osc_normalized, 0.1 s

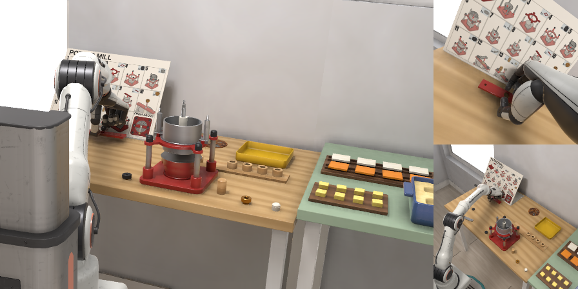R 842 205 17, 10 13 -99, 99 -14 8, 10, tips 24 45 154, 25 90 156, 9 62 99, -14 58 88, -30 57 80. Base. Camera -944 -441 596, 95 13 -30, 16 -98 8

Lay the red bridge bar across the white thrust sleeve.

[0.001, 0.001, 0.021, 0.000, 0.000, 0.000, 1.00, 0.000, 0.006, 0.000, 0.000, 0.000, 0.000, 0.000, 0.006, -0.006, 0.005, 0.007, -0.005, -0.003, 0.000, -0.012, 0.000, 0.000, 0.000]
